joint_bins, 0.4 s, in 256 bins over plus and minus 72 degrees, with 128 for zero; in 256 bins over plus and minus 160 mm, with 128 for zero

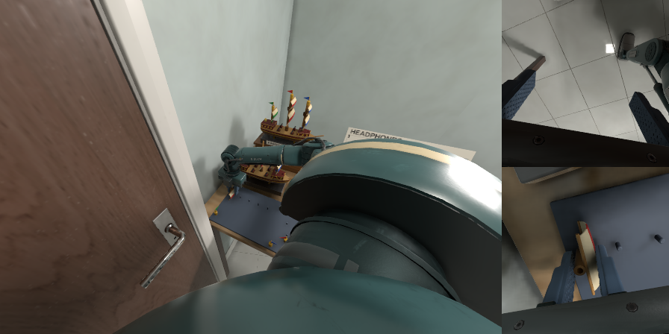R joints 44 55 -61 79 -113 72 -84, 475 -387 36, 4 1 -100, -97 -25 -5, 24. L joints 81 132 -135 136 51 -53 15, 76 426 76, -1 1 -100, -1 -100 -1, 110. Torso joints 486. Base. Head -49 41. Camera 85 -63 621, 49 -57 -66, -75 -66 0

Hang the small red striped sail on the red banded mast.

129 130 129 131 129 130 129 44 128 128 128 128 128 128 128 255 128 128 128 128 128 128
